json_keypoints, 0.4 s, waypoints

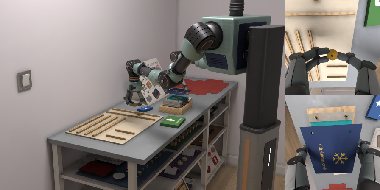R 650 -276 122, 0 -1 -100, 94 33 0, 123, tips 0 -72 146, 12 68 147, -12 68 148. L 611 133 119, 0 0 -100, -97 -26 0, 17, tips 0 18 129, 12 -15 131, -12 -15 131. Base. Camera -908 1490 741, 70 -66 -26, -68 -73 0
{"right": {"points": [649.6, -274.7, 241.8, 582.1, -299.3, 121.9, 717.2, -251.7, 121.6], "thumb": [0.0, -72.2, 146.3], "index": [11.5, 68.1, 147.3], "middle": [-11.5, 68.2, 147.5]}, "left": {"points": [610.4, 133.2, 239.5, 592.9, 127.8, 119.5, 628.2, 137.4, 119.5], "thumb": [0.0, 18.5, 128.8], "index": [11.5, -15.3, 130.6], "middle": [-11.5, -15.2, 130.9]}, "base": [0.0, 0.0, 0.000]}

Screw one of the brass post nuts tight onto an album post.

{"right": {"points": [647.3, -264.6, 241.1, 587.4, -289.6, 121.5, 708.5, -246.9, 120.9], "thumb": [0.0, -51.2, 151.4], "index": [11.5, 51.9, 150.7], "middle": [-11.5, 50.1, 151.4]}, "left": {"points": [610.4, 133.3, 239.5, 600.0, 129.9, 119.5, 621.2, 135.6, 119.5], "thumb": [0.0, 14.6, 127.1], "index": [11.5, -10.9, 128.4], "middle": [-11.5, -10.3, 128.6]}}
